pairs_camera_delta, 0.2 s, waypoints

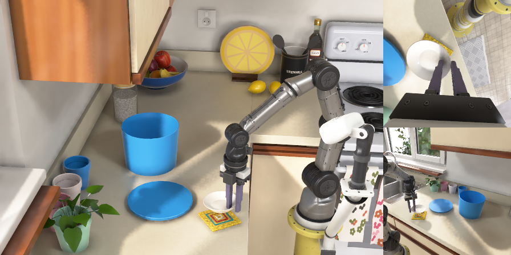R 124 234 1769, 0 88 47, 81 27 -52, 19. Camera 1101, 1 -88 -47

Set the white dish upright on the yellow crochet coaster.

position x=-1 y=+16 z=+9 rotation rx=+0.1 ry=-0.1 rz=+0.1 grip=-19
